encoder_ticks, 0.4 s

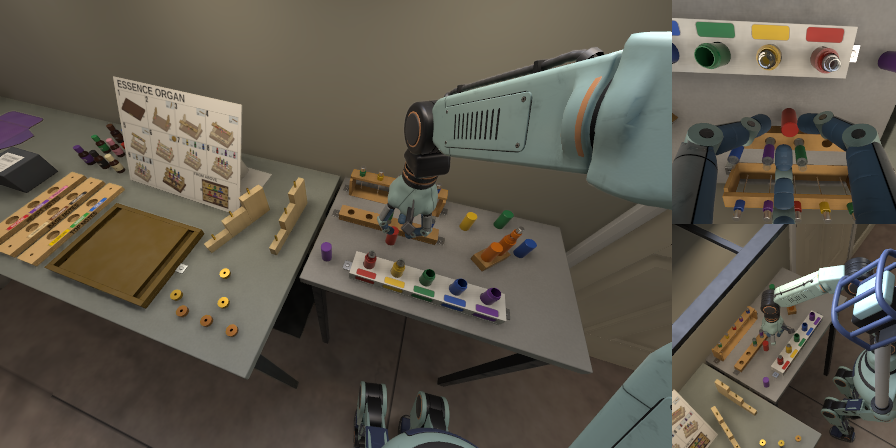R joints -18 8 106 -4 56 -33, 400 131 127, 0 0 -100, 60 80 0, 30, tips 0 -23 146, 20 12 146, -20 11 147. Torso joints 203. Base. Camera 48 222 592, 58 10 -81, 16 -99 0
1840,2138,3260,2004,2684,1674,30,0,-23,146,20,12,146,-20,11,147,203,0,0,2048

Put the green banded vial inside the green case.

1855,2272,3066,2009,2740,1674,30,0,-23,146,21,12,146,-19,11,146,203,0,0,2048
